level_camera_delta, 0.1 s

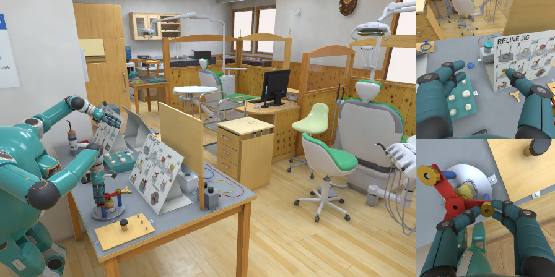R -483 700 1110, 1 100 0, 16 0 -99, 17, tips 0 -16 145, 12 18 146, -12 18 146. L -520 487 1554, 80 57 18, 25 -5 -97, 73, tips 0 46 145, 12 -45 147, -12 -44 147. Base. Camera 801, 0 35 94, 100 1 0

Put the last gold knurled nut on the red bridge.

R499500500499448499504t500497500i500503500m500503500 L500500500500500500501t500501500i500499500m500500500 B500500500
